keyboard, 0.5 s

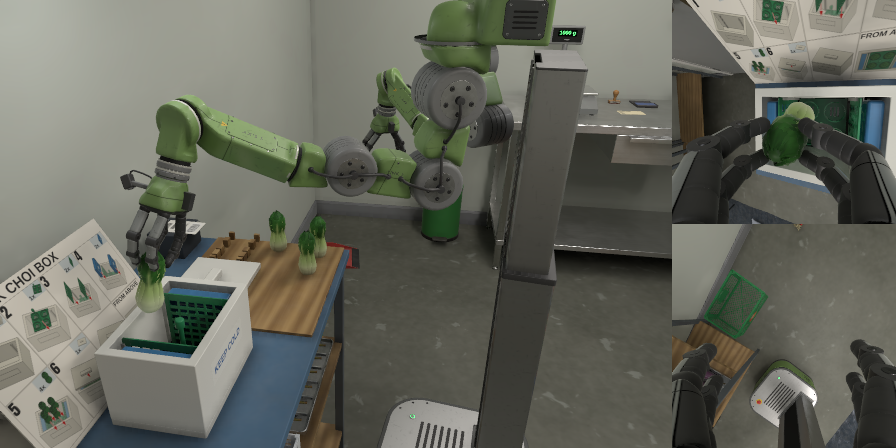R 152 572 1721, -7 99 13, 93 1 37, 126, tips 18 -74 147, 18 74 147, -18 74 147, -18 -74 147. L -332 465 822, -27 91 -32, 18 37 91, 26, tips 19 21 146, 18 -21 146, -18 -22 146, -18 23 146. Base. Camera 759, 0 44 90, 100 1 0

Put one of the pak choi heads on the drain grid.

L> a2 f8 s20 q2 l2 x15
